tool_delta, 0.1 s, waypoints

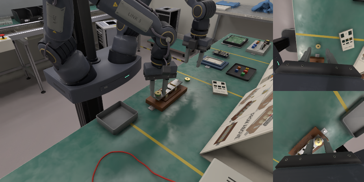R 84 399 543, 0 100 0, -99 0 -15, 35. L 260 365 731, -1 100 0, 73 0 -68, 50. Base. Camera 461, 0 59 81, 100 0 0

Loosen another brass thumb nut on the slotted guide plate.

R500499501500500580500 L500500500500500499500 B500499500
